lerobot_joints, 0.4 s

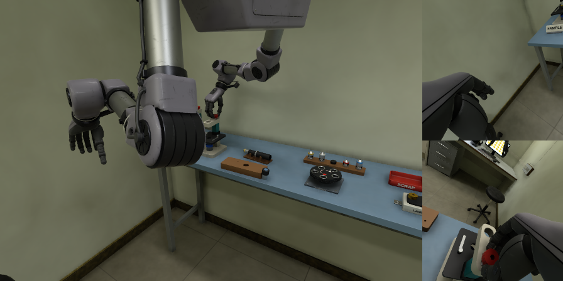R joints 23 23 67 58 -92 -90, 487 -365 192, -1 -1 -100, 13 99 -1, 22, tips 15 29 124, 22 66 125, 5 65 125, -11 40 61, -27 38 56. L joints -28 17 130 13 -64 4, 331 300 256, 0 -1 -100, -99 14 -1, 96, tips 15 12 123, 26 -105 124, 5 -106 125, -16 -106 122, -40 -102 103. Torso joints 681. Base. Camera -405 537 561, 67 -64 -37, -71 -71 -4
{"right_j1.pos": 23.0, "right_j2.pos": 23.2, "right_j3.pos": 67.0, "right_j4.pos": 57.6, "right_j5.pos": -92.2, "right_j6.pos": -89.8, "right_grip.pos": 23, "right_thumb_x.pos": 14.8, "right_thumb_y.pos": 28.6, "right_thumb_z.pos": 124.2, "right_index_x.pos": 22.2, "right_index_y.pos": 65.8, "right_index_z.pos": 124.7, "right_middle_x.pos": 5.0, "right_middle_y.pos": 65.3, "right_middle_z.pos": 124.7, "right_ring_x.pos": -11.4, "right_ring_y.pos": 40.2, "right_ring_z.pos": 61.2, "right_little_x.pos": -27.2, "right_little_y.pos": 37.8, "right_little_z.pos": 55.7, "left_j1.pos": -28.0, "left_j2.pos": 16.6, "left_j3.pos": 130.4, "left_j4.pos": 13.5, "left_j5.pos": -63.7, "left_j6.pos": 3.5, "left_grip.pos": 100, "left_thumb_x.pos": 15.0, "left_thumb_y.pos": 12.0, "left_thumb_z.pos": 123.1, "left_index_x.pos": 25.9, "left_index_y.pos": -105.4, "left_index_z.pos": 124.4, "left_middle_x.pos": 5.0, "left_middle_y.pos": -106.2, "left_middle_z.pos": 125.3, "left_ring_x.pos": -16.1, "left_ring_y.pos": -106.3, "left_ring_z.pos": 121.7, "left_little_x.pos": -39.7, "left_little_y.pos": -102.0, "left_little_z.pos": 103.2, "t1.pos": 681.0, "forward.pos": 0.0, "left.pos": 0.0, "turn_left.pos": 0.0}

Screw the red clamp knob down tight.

{"right_j1.pos": 5.0, "right_j2.pos": 23.2, "right_j3.pos": 89.9, "right_j4.pos": 43.7, "right_j5.pos": -64.4, "right_j6.pos": -36.5, "right_grip.pos": 7, "right_thumb_x.pos": 16.8, "right_thumb_y.pos": 46.6, "right_thumb_z.pos": 118.2, "right_index_x.pos": 21.7, "right_index_y.pos": 59.1, "right_index_z.pos": 123.0, "right_middle_x.pos": 5.0, "right_middle_y.pos": 58.1, "right_middle_z.pos": 122.0, "right_ring_x.pos": -11.4, "right_ring_y.pos": 40.7, "right_ring_z.pos": 58.0, "right_little_x.pos": -27.2, "right_little_y.pos": 38.9, "right_little_z.pos": 52.7, "left_j1.pos": -27.9, "left_j2.pos": 16.7, "left_j3.pos": 130.4, "left_j4.pos": 13.4, "left_j5.pos": -63.7, "left_j6.pos": 3.6, "left_grip.pos": 100, "left_thumb_x.pos": 15.0, "left_thumb_y.pos": 11.9, "left_thumb_z.pos": 123.1, "left_index_x.pos": 25.9, "left_index_y.pos": -105.4, "left_index_z.pos": 124.4, "left_middle_x.pos": 5.0, "left_middle_y.pos": -106.2, "left_middle_z.pos": 125.3, "left_ring_x.pos": -16.1, "left_ring_y.pos": -106.3, "left_ring_z.pos": 121.7, "left_little_x.pos": -39.7, "left_little_y.pos": -102.0, "left_little_z.pos": 103.2, "t1.pos": 681.1, "forward.pos": 0.3, "left.pos": 0.0, "turn_left.pos": 0.0}
